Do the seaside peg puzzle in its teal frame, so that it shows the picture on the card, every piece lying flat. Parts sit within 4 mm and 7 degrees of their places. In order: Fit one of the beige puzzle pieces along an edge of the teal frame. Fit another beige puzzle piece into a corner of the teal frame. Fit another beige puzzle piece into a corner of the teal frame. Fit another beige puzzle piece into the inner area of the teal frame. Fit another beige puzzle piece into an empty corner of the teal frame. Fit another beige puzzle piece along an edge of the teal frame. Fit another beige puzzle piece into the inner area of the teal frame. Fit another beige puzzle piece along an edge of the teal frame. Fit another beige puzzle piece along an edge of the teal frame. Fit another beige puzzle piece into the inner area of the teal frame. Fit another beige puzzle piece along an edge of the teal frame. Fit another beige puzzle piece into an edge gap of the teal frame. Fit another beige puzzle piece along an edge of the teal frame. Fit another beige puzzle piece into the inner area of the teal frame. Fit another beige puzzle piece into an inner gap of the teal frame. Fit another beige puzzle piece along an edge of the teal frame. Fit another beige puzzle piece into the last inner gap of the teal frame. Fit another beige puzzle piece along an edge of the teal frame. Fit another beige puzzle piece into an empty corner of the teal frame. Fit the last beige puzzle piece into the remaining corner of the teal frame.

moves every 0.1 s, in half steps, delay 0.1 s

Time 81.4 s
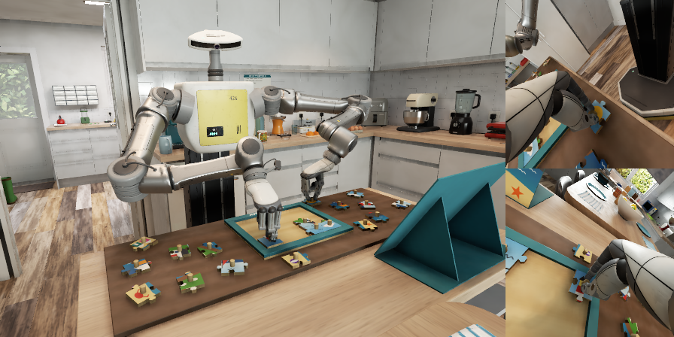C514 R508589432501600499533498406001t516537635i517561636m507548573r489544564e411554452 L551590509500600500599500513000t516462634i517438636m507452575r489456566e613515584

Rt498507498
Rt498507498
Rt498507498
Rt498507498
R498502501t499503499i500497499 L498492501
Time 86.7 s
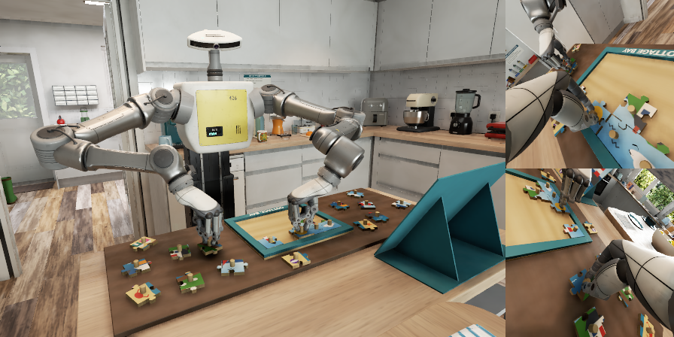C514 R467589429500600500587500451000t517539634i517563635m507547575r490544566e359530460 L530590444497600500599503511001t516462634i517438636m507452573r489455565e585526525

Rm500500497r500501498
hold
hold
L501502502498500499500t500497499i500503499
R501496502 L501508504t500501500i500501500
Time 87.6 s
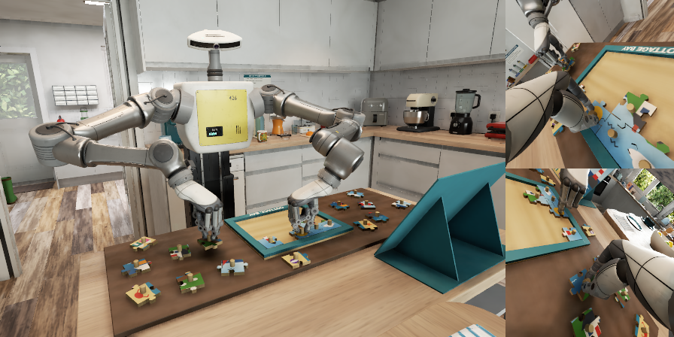C514 R468585429500600500588500452000t517539634i517563635m507547572r489545564e359527459 L531591444498600499599502511003t516464635i517437636m507452573r489455565e585527525

R559468544500462500500 L501490502t499505500i499494500
R589476564500442500500 L501490502i499494500m500500502r500501503
R606484577500430500500 L501486502r500501505
R611486581500428500500 L503478505500498500500m500500502r500501505
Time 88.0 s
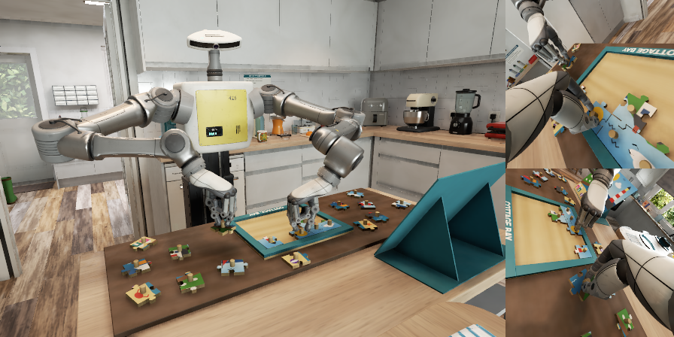C514 R482579439500600500598500482000t517539634i517563635m507547572r489545564e372525451 L531589444498600499599502511010t515468635i517432636m507452574r489456566e585526525

R611490583500428500500 L511472513500494500500m500500502
R611496583500426500500 L524468525500488500500m500500502r500500502
R609502582500426500500 L554474547500474500500m500500502e555478560
R611504583500428500500 L579482568500462500500m500500502e573472591
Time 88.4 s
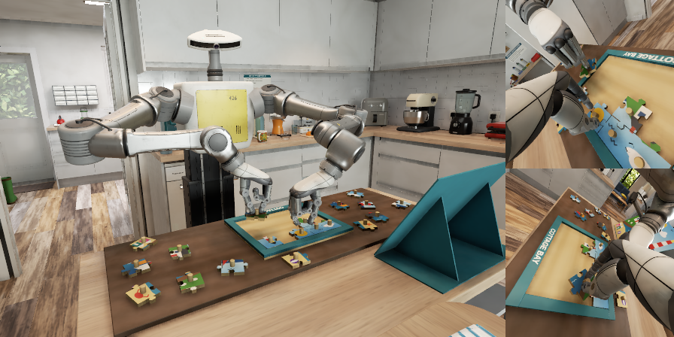C514 R505579455500600500593501536000t517539634i517563635m507547572r489545564e399525442 L534584447498600499598502517011t515469635i516430636m507452576r489456571e593522533

R607508582500430500500 L594488582500454500500m500500502e575478615
R600512576498434499500 L598490585502452501500m500500502e566478621
R570518556498452499500 L598492585502452501500m500500502
R539522533500472500500 L594496582502452501500
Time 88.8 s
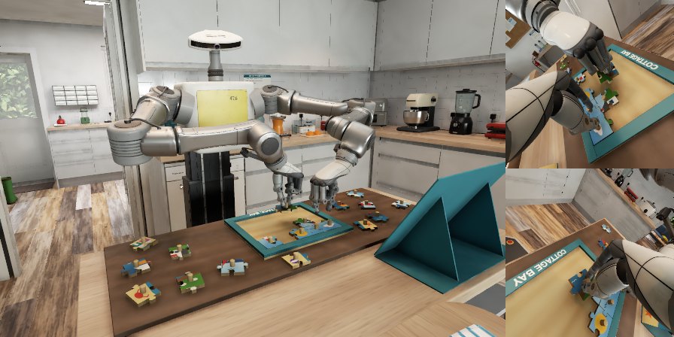C514 R527581471499600499565501576000t517539634i517563636m507547572r489545564e428527443 L555582464499600499587502549011t515469635i516430636m507453579r489456571e608516559

R513522512501488498500 L592498582502452499500
R499522502 L592502582502452499500
R496516499 L592508582501452498500e514470613
R498510501 L594512582501454498500e506464603
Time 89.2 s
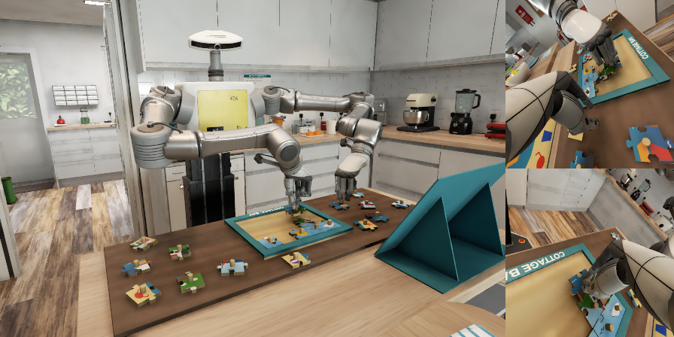C514 R530586474500600499559501581000t517539634i517563635m507547572r489545564e431530444 L575582481499600500564501576011t515469635i516430636m507453580r489456571e613510585

R498506501 L593512580500454500500
L586512574502456501500
R496498499 L560510555501468498500
L535506534501482498500
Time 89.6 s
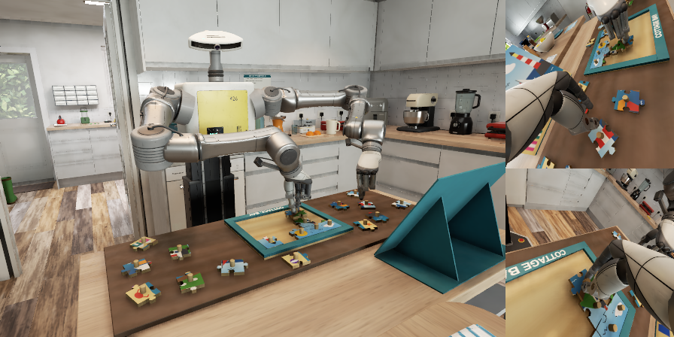C514 R531587474500600499559501581000t517539634i517563635m507547572r489545564e431530444 L595585497499600500536501593011t515469635i516430636m507453580r489456571e613504604

L513502514501492498500
hold
hold
hold
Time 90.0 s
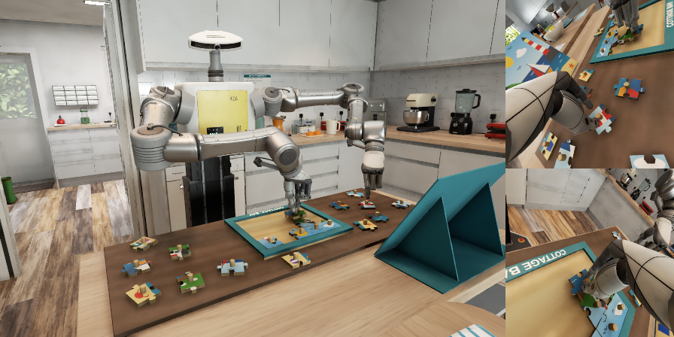C514 R530587474500600499559501581000t517539634i517563635m507547572r489545564e431530444 L598586500500600500531500595011t515469635i516430636m507453580r489456571e612503605

hold
hold
R496498501 L496496499
R494498500 L494498498
L494498498
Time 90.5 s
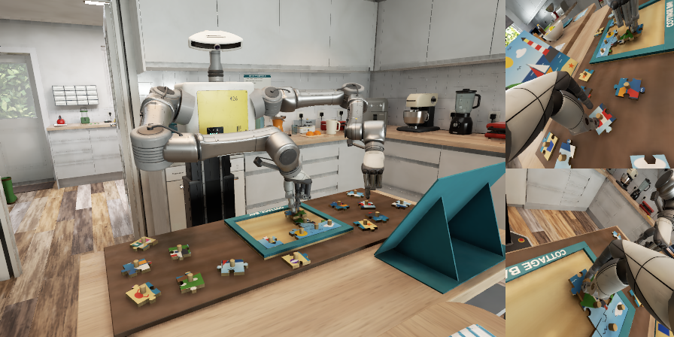C514 R530587474500600499559501581000t517539634i517563635m507547572r489545564e431530444 L598585500500600500531500595011t515469635i516430636m507453580r489456571e612503605

hold
hold
L496512501
R498500501499500502500 L496526501
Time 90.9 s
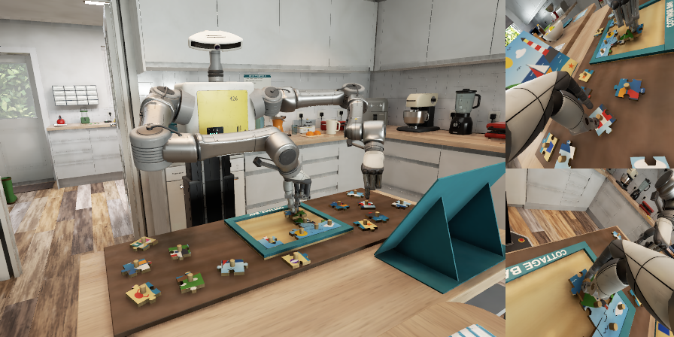C514 R530587474500600499559501581000t517539634i517563635m507547572r489545564e431530444 L597586499500600500531500595011t515469635i516430636m507453580r489456571e613504605

R498502499 L496528501
R498504499 L498520501t500497500i500503500
R496506501 L498512501t501494500i501507500
R495508503 L496504501t501494500
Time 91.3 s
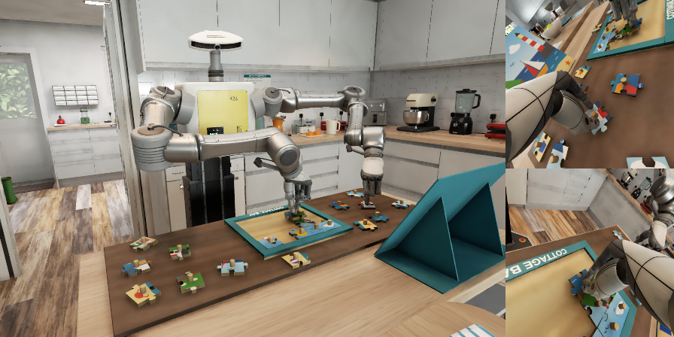C514 R530589473499600499559502581000t517539634i517563635m507547572r489545564e431531444 L597592500500600500531500595008t516466635i517433636m507453580r489456571e613507604

L496500501t501494500i501507500
Lt501495500i501507500
R498498499 Lt500499499i500503499
Lt501495498i501506497m500501499r500500499
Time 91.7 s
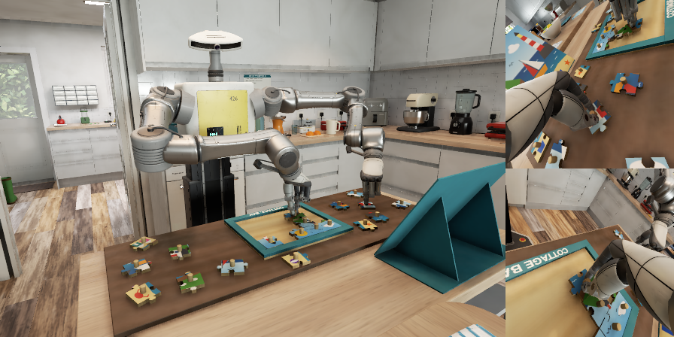C514 R530589474499600499559502581000t517539634i517563635m507547572r489545564e431531444 L597592499500600500531500595001t516463635i517438637m507452580r489456571e613507604

Lt501494498m500500496r500500497
R498498501 Lt501492498i501506498
L498492501m500500497r500500497
L498486501t501494499m500500497r500500497
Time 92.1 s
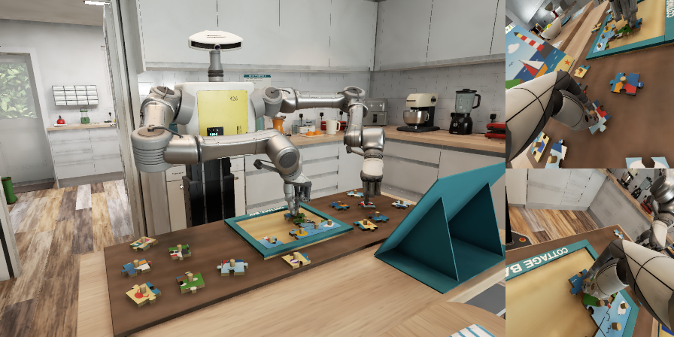C514 R530589473499600499559502581000t517539634i517563635m507547572r489545564e431531444 L597592500500600500531500595000t517462634i517438636m507452576r489456568e613507604

L498480501
L496476501
L496482501i501507498m500500498r500499498
hold
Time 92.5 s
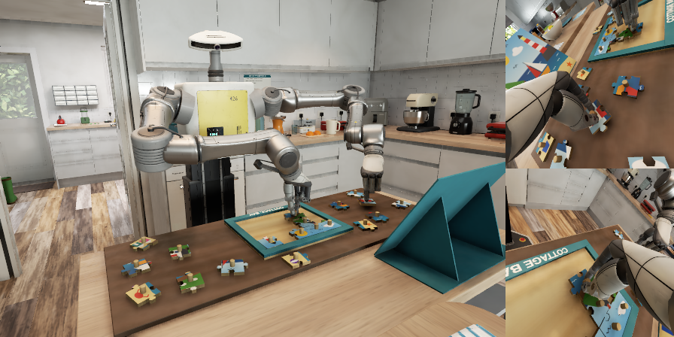C514 R530589474499600499559502581000t517539634i517563635m507547572r489545564e431531444 L597588500500600500531500595001t516462635i517438636m507452574r489456565e613505605

hold
R498504501t500504499i500496499
R496508499499498502500t500501500i500499500
R496508499t500499500i500501500
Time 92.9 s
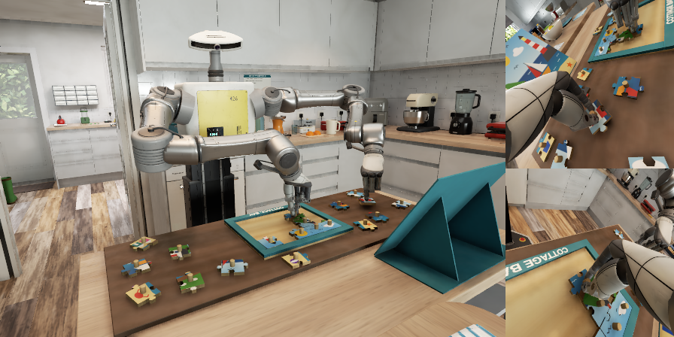C514 R530591473498600499558502581000t517539634i517564636m507547572r489545564e432532445 L597588500500600500531500595001t516462635i517438636m507452572r489455564e613505605

R498504499 L498496501
R498498501t500499500i500501500 L498486501
R496494501t500499500i500502500 L494474498
R496492499t499497500i499504500 L486466492500504500500
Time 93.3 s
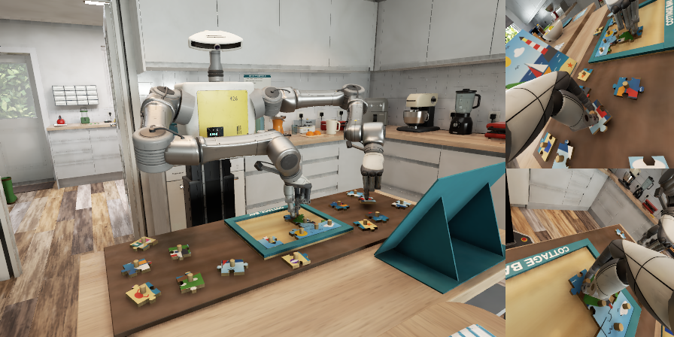C514 R530590473498600499558502581003t516537635i517565636m507547572r489545564e432532445 L597585499500600500531500595001t516462635i517438636m507452572r489455564e612504605

R498490499t499494500i499506500m500500502r500499502 L471464484500508500500
R498484501t499495500i499504500m500500505r500499504 L440470468500518500500
R496478499m500500506r500499505e503484497 L411480452500526500500
R495472486501502498500m500500505r500500504e497480495 L396486440501530498500
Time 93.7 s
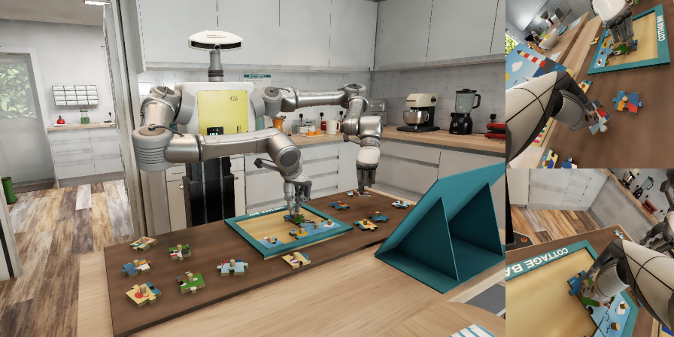C514 R530588473498600498558503581010t515532635i516570636m507547577r490544568e432530444 L586580493500600500542500591001t516462635i517438636m507452572r489455564e613505598

R494470469501506498500r500500503 L391488436501530498500
R489474433500512500500 L388490438500532500500
R485482399500516500500m499500501 L390490440500532500500e490526394
R482488380502518499500 L391492441501532498500
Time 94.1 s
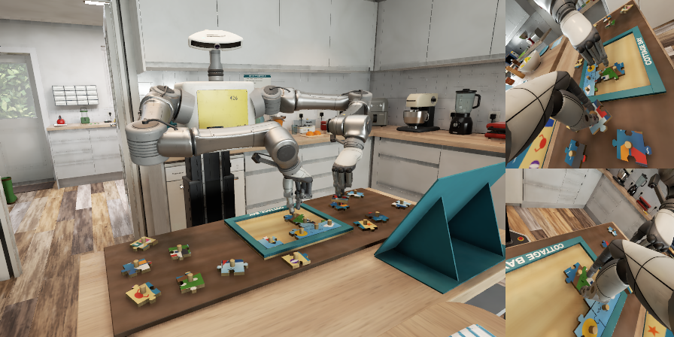C514 R528583460498600499564502577010t515532635i516570636m507547579r490544571e428526443 L563578480501600500562499578001t516462635i517438636m507452572r489455564e613512578

R481492373501518498500 L390494438501532498500
R481500373501520498500e499490498 L390496438500532500500
R481506375498520499500 L391500441500532500500
R480510379498520499500 L391502441498532499500
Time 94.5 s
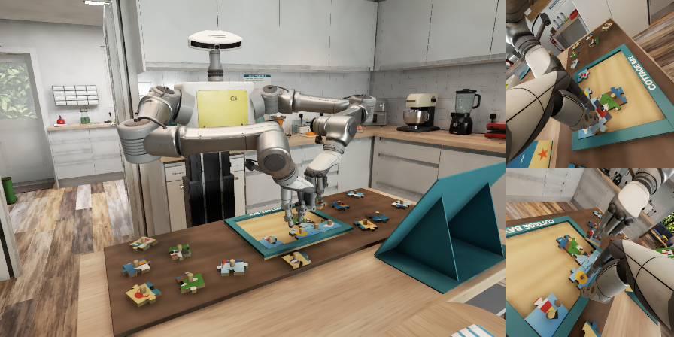C514 R525583432499600500575500567010t515532635i516570636m506547580r490544571e426524442 L541578467502600501579498561001t516462635i517438636m507452572r489455564e606516554

R482514388498518499500 L390504440498532499500
R488512418498512499500 L392504439500530500500
R494508453498508499500 L394506439500530500500e425506392
R496502482 L395506442498530499500e417508398
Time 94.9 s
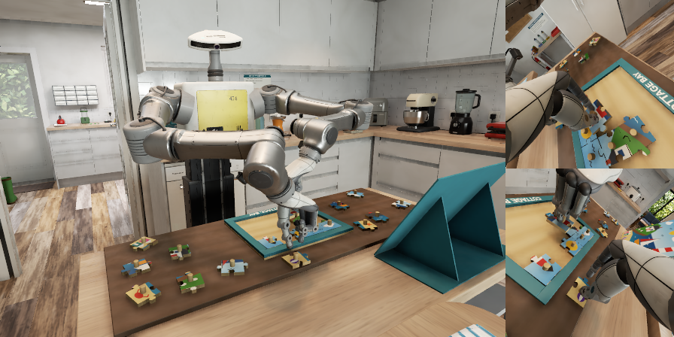C514 R522586414500600501581500559010t515532635i516570636m506547580r490544571e430525443 L518580453502600501591498541001t516462635i517438636m507452572r489455564e592519531

L402508448499528498500e414512409
L427514462498522499500
L458520481498512499500
Ri501500500 L485522494
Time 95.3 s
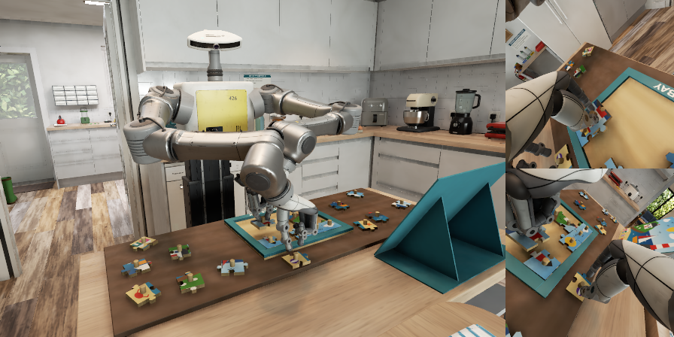C514 R521586413500600500581500559010t515532635i516570636m506547580r490544571e430525443 L502583444504600500596496526001t516462635i517438636m507452572r489455564e578522517

L498520501
L501516502
L501510502
Ri499500500 L499504502
